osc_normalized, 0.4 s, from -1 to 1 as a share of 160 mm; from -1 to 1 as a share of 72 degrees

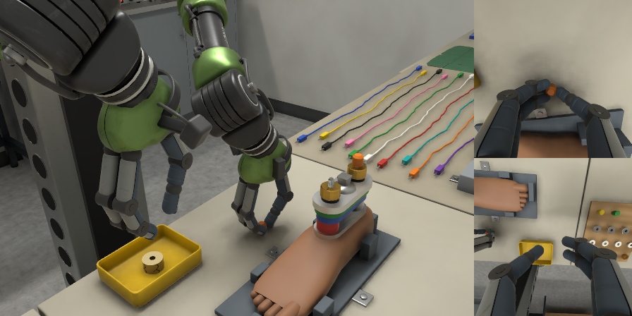R 528 -265 192, 0 0 -100, 15 -99 0, 28, tips 0 -23 146, 12 22 147, -12 23 146. L 485 -23 21, -1 -4 -100, 27 96 -4, 7, tips 0 12 144, 12 -13 146, -12 -11 146. Base. Camera 865 -500 464, -60 65 -47, 75 66 -4

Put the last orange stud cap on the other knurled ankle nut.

[0.000, 0.000, 0.000, 0.000, 0.000, 0.000, 0.56, 0.000, 0.000, 0.000, 0.000, 0.000, 0.000, 0.000, 0.000, 0.000, 0.013, 0.002, 0.319, 0.001, 0.000, 0.006, 1.00, 0.000, 0.000, 0.000, 0.000, 0.000, 0.000, 0.000, 0.000, 0.000, 0.000, 0.000, 0.000]
